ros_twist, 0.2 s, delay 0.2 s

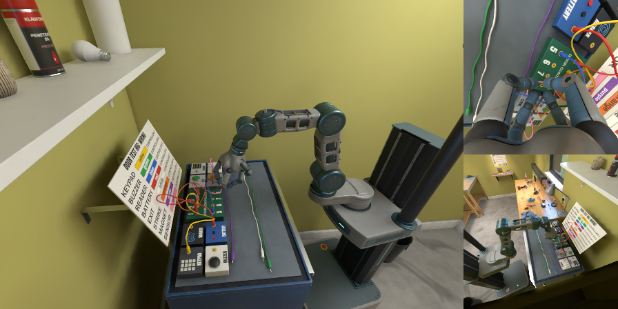R 651 -95 1091, 32 -4 -95, 84 -45 30, 20, tips 0 -19 157, 20 0 158, 0 20 158, -19 0 157. Base. Camera 771 561 1676, -19 -81 -55, -97 23 -1

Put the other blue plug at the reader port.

twist: {linear: {x: -0.063, y: -0.252, z: -0.030}, angular: {x: -0.33, y: 0.18, z: 1.03}}
gripper: {position: 0.020}
thumb: {thumb_x: 0.000, thumb_y: 0.000, thumb_z: 0.000}
index: {index_x: 0.000, index_y: 0.000, index_z: 0.000}
middle: {middle_x: 0.000, middle_y: 0.000, middle_z: 0.000}
ring: {ring_x: 0.000, ring_y: 0.000, ring_z: 0.000}
cmd_vel: {linear: {x: 0.000, y: 0.000}, angular: {z: 0.00}}
